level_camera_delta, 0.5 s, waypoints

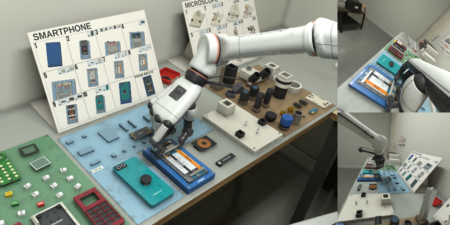R 84 693 834, 1 100 0, -75 1 -66, 34, tips 22 29 162, 22 104 164, 9 63 92, -14 60 82, -31 59 74. Base. Camera 740, 6 57 82, 99 -11 0

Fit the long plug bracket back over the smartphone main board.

R500504500499500500485t501504500i500496500m500499501r499500501l501500500 B500500500
